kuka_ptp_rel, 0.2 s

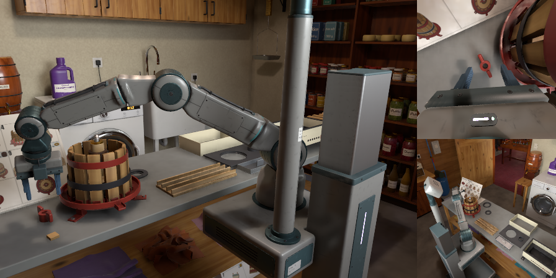R joints -65 55 -5 54 -12 67 78, 431 584 847, 26 -6 -96, -21 -98 1, 64. Torso joints 402. Base. Camera -539 772 1265, 74 -61 -28, -63 -78 1

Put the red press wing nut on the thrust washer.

PTP_REL {A1 0.01, A2 1.77, A3 -0.07, A4 -0.15, A5 0.00, A6 -1.58, A7 0.38}
